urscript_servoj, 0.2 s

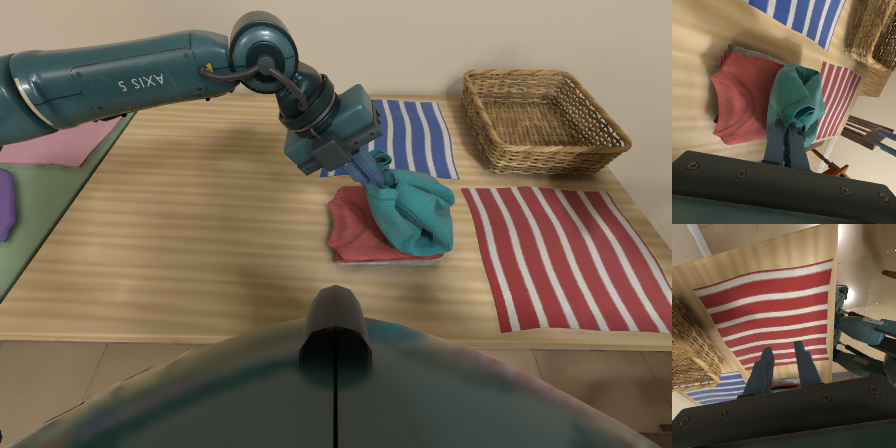R joints 100 94 -87 108 -73 96 -73, 348 -431 150, 5 26 -96, -100 1 -5, 28. L joints 87 28 -85 104 -83 59 -107, 424 -51 121, 0 -58 -81, -2 -81 58, 4. Torso joints 308. Base. Head 0 52. Camera 105 0 429, 62 0 -79, 0 -100 0
servoj([1.7419, 1.6379, -1.5125, 1.8893, -1.2699, 1.6673, -1.2703]) # right
rq_move(191) # right
servoj([1.5201, 0.4850, -1.4877, 1.8192, -1.4405, 1.0381, -1.8665]) # left
rq_move(246) # left
set_torso([0.308])
set_base([0.000, 0.000, 0.0000])
set_head([-0.0010, 0.9061])

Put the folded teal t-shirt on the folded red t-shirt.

servoj([1.7428, 1.6373, -1.5114, 1.8889, -1.2696, 1.6693, -1.2695]) # right
servoj([1.4940, 0.5324, -1.4977, 1.8437, -1.4361, 0.9912, -1.9040]) # left
rq_move(255) # left
set_base([0.000, 0.000, -0.0001])
set_head([0.0009, 0.9055])
